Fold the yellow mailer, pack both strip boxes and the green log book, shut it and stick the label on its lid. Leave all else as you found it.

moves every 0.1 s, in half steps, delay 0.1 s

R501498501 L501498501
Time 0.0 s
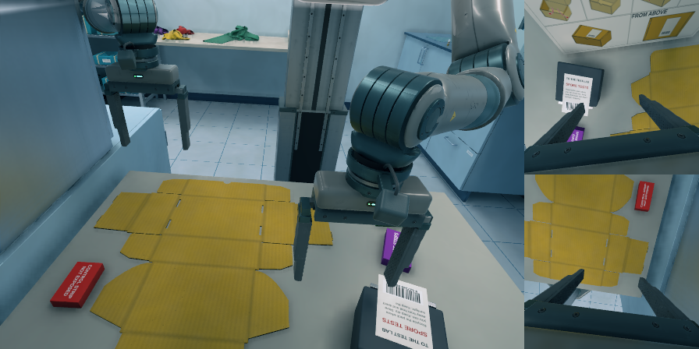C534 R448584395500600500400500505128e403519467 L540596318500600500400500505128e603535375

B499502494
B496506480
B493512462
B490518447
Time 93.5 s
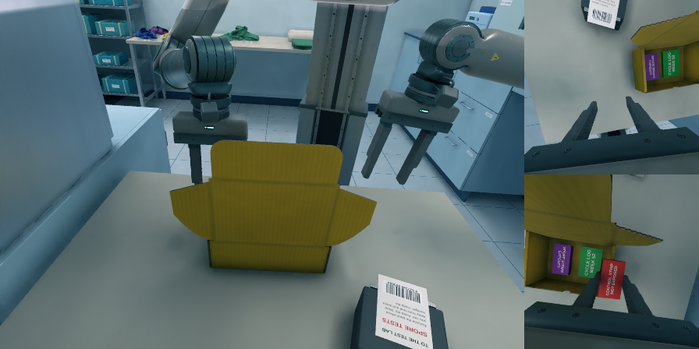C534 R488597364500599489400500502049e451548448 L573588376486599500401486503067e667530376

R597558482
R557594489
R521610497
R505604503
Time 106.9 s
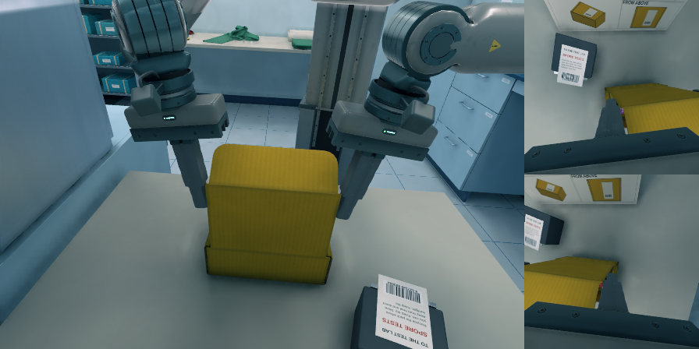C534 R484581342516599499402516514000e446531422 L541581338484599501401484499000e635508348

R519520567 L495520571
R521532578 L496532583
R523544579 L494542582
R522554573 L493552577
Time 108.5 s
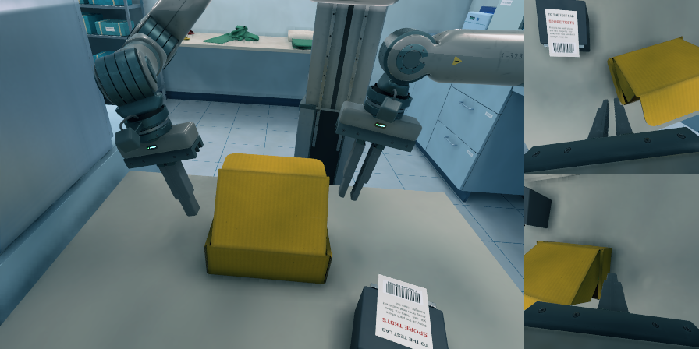C534 R474600352533594501406533513000e443536433 L553588365488599499405489529021e644511352

R525532385500500474500 L507426533491544492508
R561532413499500476500 L499426535492544490500
R600532445499500476500 L489424536492546490508
R631532478499498473500 L469432533490548489500
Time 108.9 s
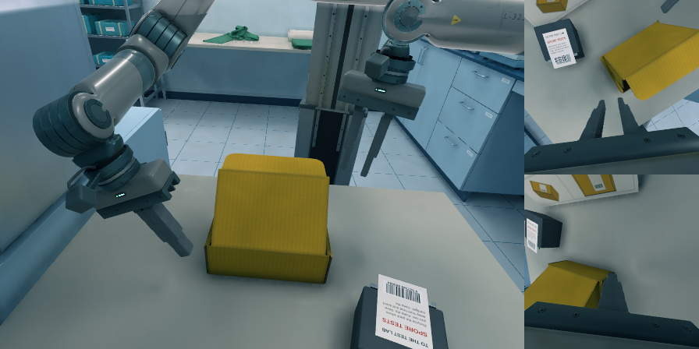C534 R478605335546589502412546513000e452532418 L554577369491600497413494549030e641506348

R645532494500498471500 L448444528489548491509
R634528503500498474500 L430464519489548491500
R610522502500500478500 L419482512489548491508e387472484
R576514504500500486500 L414496504489548491500e388474489
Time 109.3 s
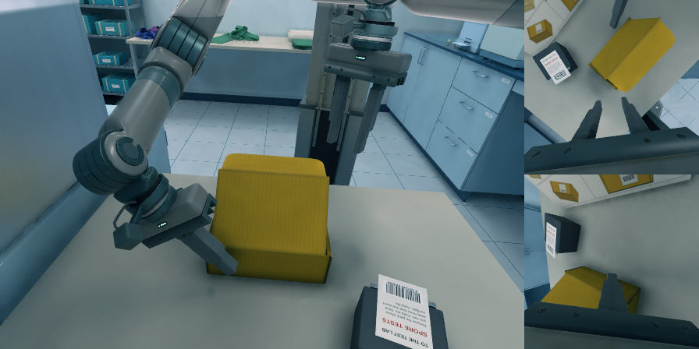C534 R499611332560580503420559512000e464535413 L547567373495600493430502571047e627500343

R541506503 L412502503489548491508
L411502502491548492500
L411502502491548492507
L415502502491546492500
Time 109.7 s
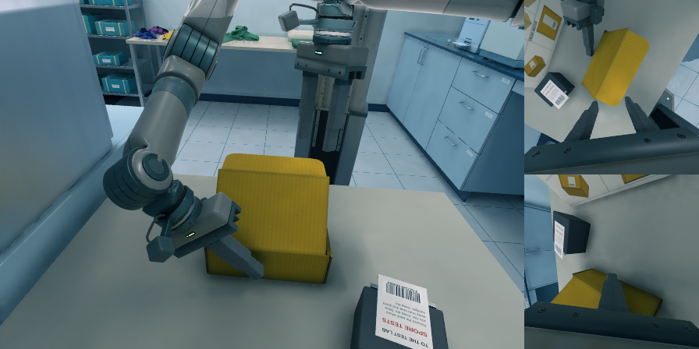C534 R509613332564576503424564512000e469537412 L532567373498599488452510587063e608496342

L421504501490542493500
L441502500492532495500
L466500502
hold
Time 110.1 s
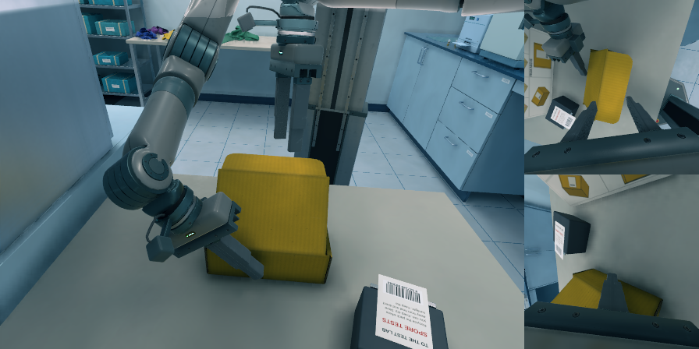C534 R509613332565576503424564512000e469537412 L519568373500599484476516596070e593494344

L501498503499502502500
hold
hold
R505496515 L497516493501516498500
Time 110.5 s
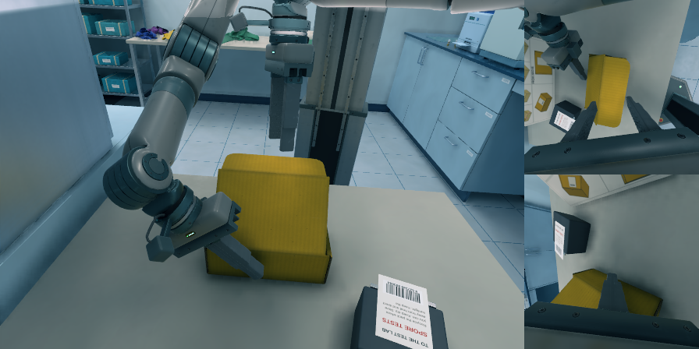C534 R509613332565576503424564512000e469537412 L517568373499598483479517596070e591493344

R504496527 L492532483500532496500
R504496531 L489544476500544493500
R503498525 L487546475498546492500
L492548483499534494500
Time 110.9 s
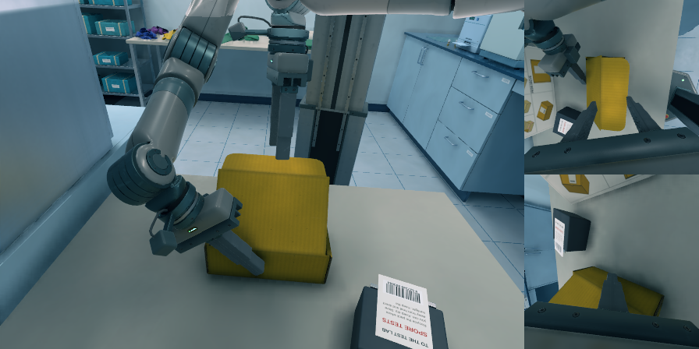C534 R509613335564577503424564512000e468539416 L516572371499599483492517598070e591493344

L497550493e496516507
L501560498e501528510
L502566497e501534513
L502564489e504534512
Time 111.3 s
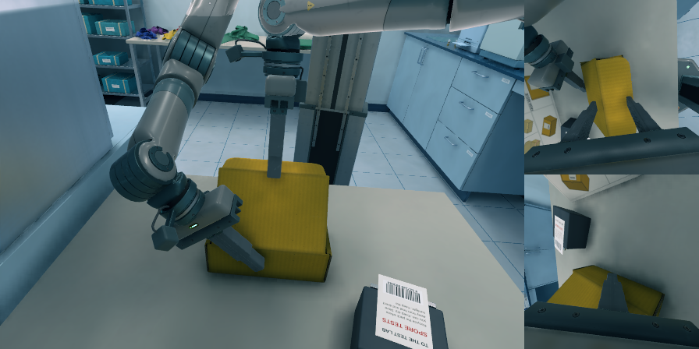C534 R509613337564576503424564512000e467541418 L515581368499599483508517598070e590495345

L500556478
L500550471
L500546467
L500538474
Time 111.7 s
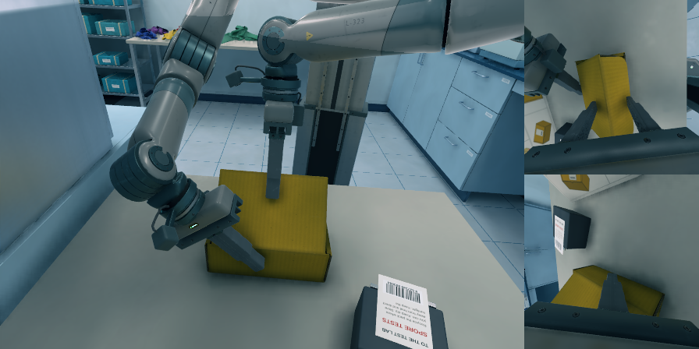C534 R509613337565576503424564512000e467540418 L514591366499599484508516598070e591501347

L501530487
L502522497
L502518501
L503518507502500501500
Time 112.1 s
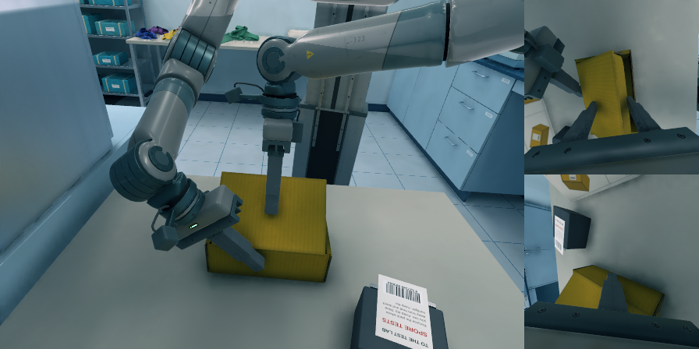C534 R509613337565576503424564512000e467540418 L514597363499599484508516598070e591503348

L502524516507500500500
L504530524517500499500
L505534529525500497500
L503536528530500498500
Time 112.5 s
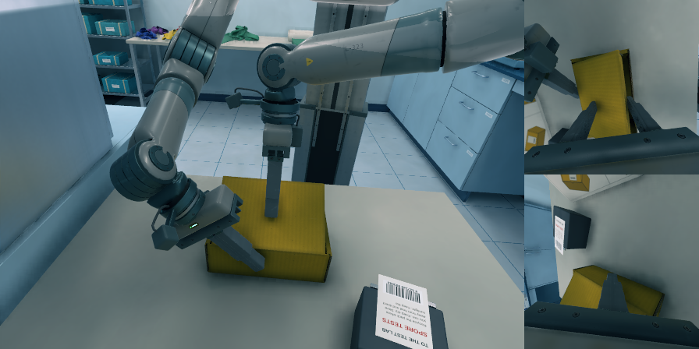C534 R509613337564576503424564512000e467540418 L514600364499599486508514599071e591505349

L503536525530500498500
L504536519524500499500
L503536514
hold
